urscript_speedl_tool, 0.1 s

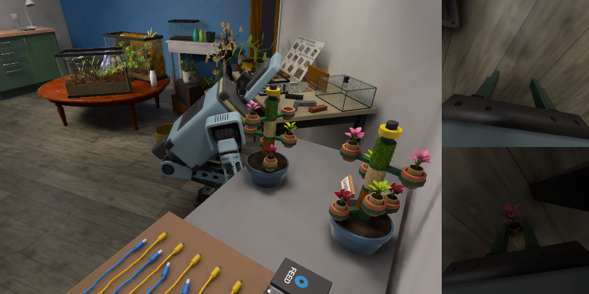R 317 1310 1124, 11 98 16, 72 -19 67, 28. L 32 1209 1776, 1 100 0, 3 0 100, 64. Base. Camera 1373, -1 50 86, 100 2 0

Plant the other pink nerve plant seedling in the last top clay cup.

speedl(in_tool([0.036, -0.111, -0.065, 0.00, 0.00, 0.00]), a=5) # right
rq_move(192) # right
speedl(in_tool([0.000, 0.000, 0.000, 0.00, 0.00, 0.00]), a=5) # left
rq_move(107) # left
set_base([0.000, 0.000, 0.00])
